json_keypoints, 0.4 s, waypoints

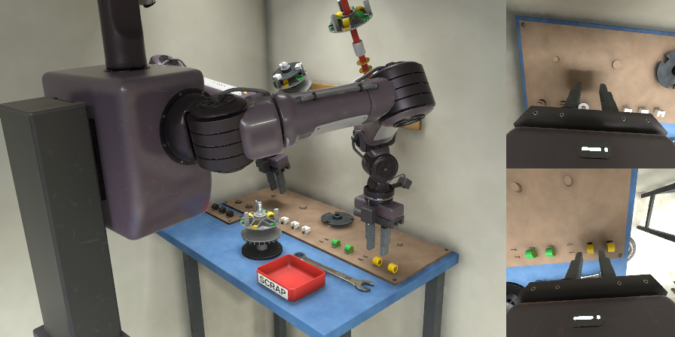R 537 -222 908, 0 0 -100, -13 -99 0, 30. L 663 212 924, 21 -2 -98, -12 -99 0, 34. Base. Camera -411 -786 1472, 66 68 -31, 70 -71 -5
{"right": {"points": [537.4, -222.0, 1027.6, 540.7, -197.3, 907.6, 534.3, -246.7, 907.6]}, "left": {"points": [637.2, 214.6, 1041.4, 659.3, 184.9, 924.1, 666.0, 238.4, 924.2]}, "base": [0.0, 0.0, 0.000]}

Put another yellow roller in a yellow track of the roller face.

{"right": {"points": [537.2, -221.1, 1003.0, 540.5, -196.4, 883.0, 534.1, -245.8, 883.0]}, "left": {"points": [637.2, 214.7, 1041.2, 659.3, 184.9, 923.9, 665.9, 238.4, 924.0]}, "base": [-0.1, 0.1, 0.000]}
